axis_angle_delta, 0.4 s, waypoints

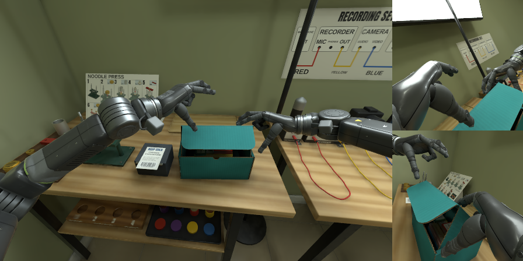R 580 -123 173, -6 69 -72, 58 61 54, 96, tips 15 -12 123, 23 99 126, 6 106 125, -10 40 66, -21 39 60. L 544 38 282, 47 -62 -63, -55 35 -76, 96, tips 15 12 123, 24 -106 124, 6 -106 125, -10 -40 66, -22 -40 59. Base. Head 6 29. Camera 127 10 491, 82 9 -56, 11 -99 -1

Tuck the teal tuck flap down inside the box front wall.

right position: 0.0 -0.1 0.0; rotation: -0.94 -0.06 0.33 0.1; thumb: 0.0 0.0 0.0; index: 0.0 -0.4 0.1; ring: 0.0 0.0 0.0; little: 0.0 0.0 0.0
left position: -2.2 -6.7 -1.2; rotation: -0.07 -0.74 0.67 20.5; thumb: 0.0 0.0 0.0; index: 0.0 0.0 0.0; middle: 0.0 0.1 0.0; ring: 0.0 0.0 0.1; little: 0.1 0.0 -0.1
base: 0.0 0.0 0.0
head: 0.1 0.0
